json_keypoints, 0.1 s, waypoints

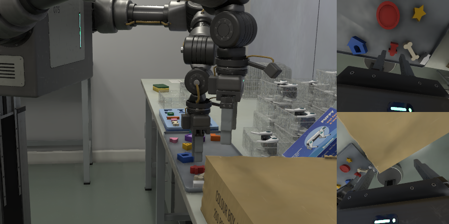R 582 -207 204, 0 0 -100, 0 -100 0, 110. L 476 63 57, 0 0 -100, 32 -95 0, 37. Camera 656 -1138 452, -21 95 -22, 98 22 2
{"right": {"points": [581.9, -206.5, 323.8, 581.9, -141.5, 203.8, 581.9, -271.5, 203.8]}, "left": {"points": [476.8, 63.3, 177.3, 485.4, 35.9, 57.3, 467.2, 90.1, 57.2]}}

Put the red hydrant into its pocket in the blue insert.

{"right": {"points": [581.9, -206.6, 323.8, 581.9, -141.7, 203.8, 581.8, -271.7, 203.9]}, "left": {"points": [475.7, 63.8, 165.2, 484.6, 36.4, 45.3, 466.0, 90.4, 45.1]}}
